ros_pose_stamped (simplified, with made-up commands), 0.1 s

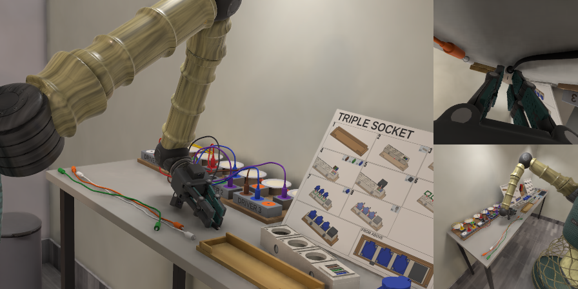R 555 -403 873, -57 -72 -40, 78 -62 0, 18. Camera -924 -935 1422, 91 33 -24, 35 -94 4
pose: {position: {x: 0.5553, y: -0.4032, z: 0.8725}, orientation: {x: 0.754, y: 0.363, z: -0.493, w: 0.239}}
gripper: {position: 0.0179}

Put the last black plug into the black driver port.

pose: {position: {x: 0.5551, y: -0.4026, z: 0.8683}, orientation: {x: 0.754, y: 0.363, z: -0.492, w: 0.239}}
